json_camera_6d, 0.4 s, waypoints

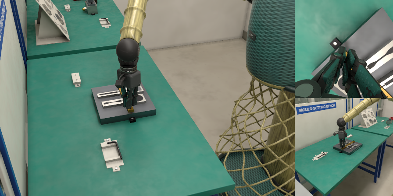R -70 17 1370, 0 83 56, -72 -38 58, 6. Camera 852, 0 -83 -56
{"arm": {"position": [-0.070, 0.017, 1.370], "rotation": [-0.694, 0.403, -0.597, -0.720, -0.385, 0.577], "gripper": 0.006}}

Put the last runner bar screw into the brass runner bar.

{"arm": {"position": [-0.070, 0.025, 1.376], "rotation": [-0.694, 0.403, -0.597, -0.720, -0.385, 0.577], "gripper": 0.000}}
